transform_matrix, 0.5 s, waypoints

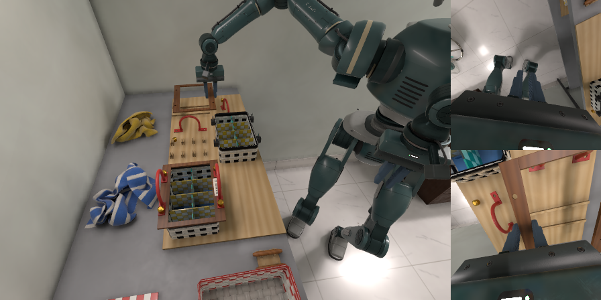R 108 -689 116, 0 0 -100, 61 -79 0, 25. L 338 -53 204, 0 0 -100, -2 -100 0, 14. Base. Camera 786 -228 614, -60 -35 -72, -50 87 0
right matrix: 0.792 0.611 -0.004 0.108 0.611 -0.792 -0.005 -0.689 -0.006 0.001 -1.000 0.116; gripper: 0.025
left matrix: 1.000 -0.021 -0.002 0.338 -0.021 -1.000 -0.002 -0.053 -0.002 0.002 -1.000 0.204; gripper: 0.014
base: 0.000 0.000 0.000

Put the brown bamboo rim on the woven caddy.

right matrix: 0.797 0.604 -0.008 0.171 0.604 -0.797 0.002 -0.540 -0.005 -0.007 -1.000 0.155; gripper: 0.000
left matrix: 1.000 -0.021 -0.001 0.338 -0.021 -1.000 -0.003 -0.053 -0.001 0.003 -1.000 0.204
